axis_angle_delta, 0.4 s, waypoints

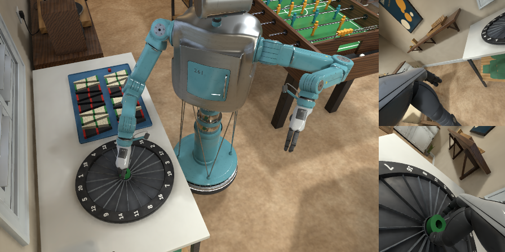R 594 -223 49, 2 -10 -99, 98 19 0, 27, tips 15 18 124, 15 75 126, 6 45 63. L 353 399 271, 0 0 -100, -100 0 0, 96, tips 15 12 123, 21 -106 124, 4 -106 125. Base. Camera 1184 243 1149, -64 -20 -74, -32 95 3

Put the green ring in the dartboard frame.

right position: 0.0 0.3 -0.4; rotation: -0.99 -0.12 -0.04 0.9; gripper: 1.2; thumb: 0.0 1.0 -0.2; index: 0.1 -1.0 -0.2
left position: -0.1 0.0 0.0
base: 0.0 0.0 0.0
